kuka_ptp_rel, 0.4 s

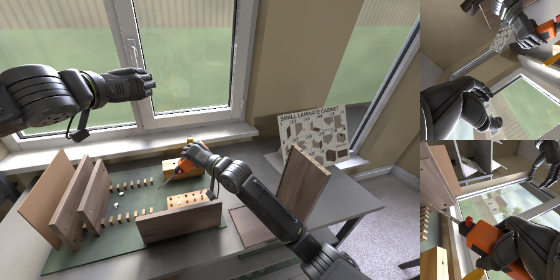R joints 27 25 -27 109 28 -33 -17, 617 -82 976, 79 17 -59, 36 64 67, 26, tips 13 11 105, 17 55 106, 4 43 100, -11 41 96, -24 48 90. L joints 109 42 -88 108 53 -32 -28, 606 35 1228, 98 -6 -20, 6 100 0, 40, tips 12 -13 104, 17 -66 106, 3 -66 105, -11 -66 102, -23 -68 92. Torso joints 680. Base. Head -16 34. Camera 140 -24 1369, 80 -22 -56, -27 -96 0

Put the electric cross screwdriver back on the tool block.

R: PTP_REL {A1 12.18, A2 -2.72, A3 -8.25, A4 -12.23, A5 -1.78, A6 -2.23, A7 -7.97}
R: GRIP(10.9)
L: PTP_REL {A1 0.01, A2 0.02, A3 0.02, A4 0.05, A5 -0.02, A6 -0.04, A7 0.03}
L: GRIP(40.0)
